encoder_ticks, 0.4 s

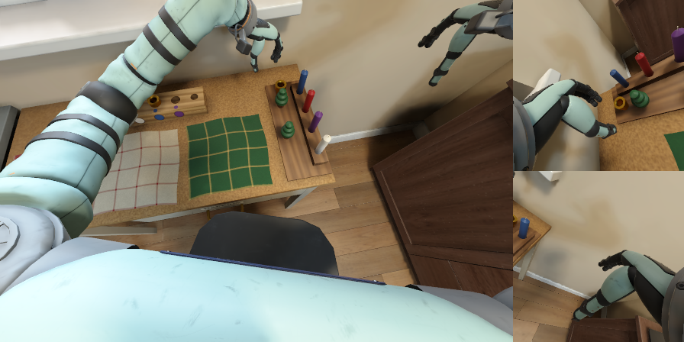R joints 136 90 -122 122 -121 61 -132, 519 -281 984, 0 0 -100, 100 0 0, 81, tips 13 -10 103, 18 89 104, 3 90 105. L joints 69 35 -36 93 87 -93 34, 586 46 896, 0 1 -100, -66 75 1, 48, tips 13 -9 105, 17 -70 105, 4 -70 105. Torso joints 173. Base. Head 7 59. Camera 167 8 1259, 31 7 -95, 12 -99 -3
3599,3076,658,3439,671,2738,546,81,13,-10,103,18,89,104,3,90,105,2833,2444,1638,3104,3033,995,2439,48,13,-9,105,17,-70,105,4,-70,105,173,0,0,2048,2131,2721

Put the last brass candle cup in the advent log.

3601,3077,658,3440,671,2739,545,81,13,-10,103,18,89,104,3,90,105,2846,2339,1616,2949,2975,1088,2288,48,13,-9,105,17,-70,105,4,-70,105,172,0,0,2048,2131,2721
